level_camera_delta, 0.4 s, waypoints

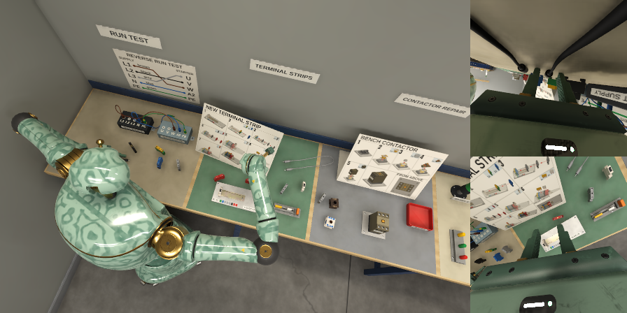R 122 1101 459, 10 93 37, 83 13 -55, 34. L -553 1400 610, 84 55 4, -5 0 100, 34. Base. Camera 1415, 3 91 42, 100 -4 0

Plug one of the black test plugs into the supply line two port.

R500500500 L500500500500500500466
